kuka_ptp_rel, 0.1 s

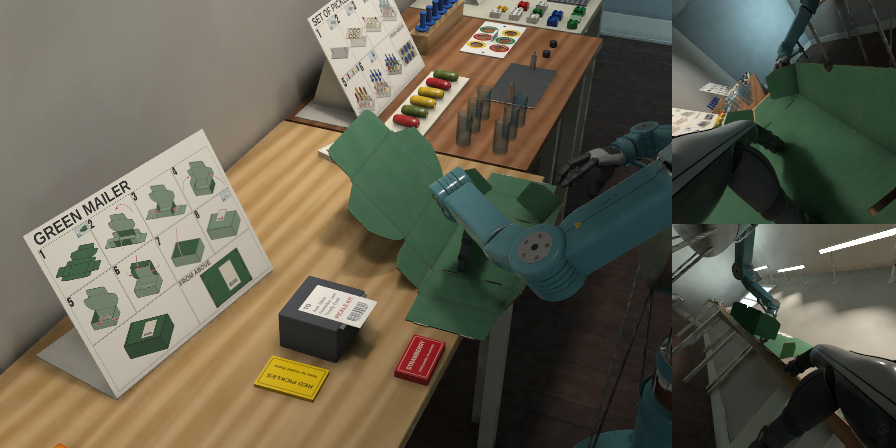R joints -15 25 19 79 116 -74 -109, 321 -311 814, 41 54 -73, 44 59 68, 96, tips 16 -12 123, 21 104 125, 4 107 125. L joints 50 29 -62 84 81 -60 -51, 452 71 865, 1 -3 -100, -2 100 -3, 96, tips 15 12 123, 21 -106 124, 5 -106 126. Torso joints 372. Base. Camera 69 1526 1912, 35 -76 -55, -91 -42 0

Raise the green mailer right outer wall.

R: PTP_REL {A1 0.61, A2 -1.43, A3 -1.36, A4 0.23, A5 -0.93, A6 1.71, A7 -0.47}
L: PTP_REL {A1 -0.09, A2 -0.03, A3 -0.02, A4 -0.11, A5 0.00, A6 0.08, A7 -0.12}
L: GRIP(95.9)
L: SET_thumb({thumb_x 0.3, thumb_y -1.4, thumb_z -0.6})
SET_torso({t1 0.9})
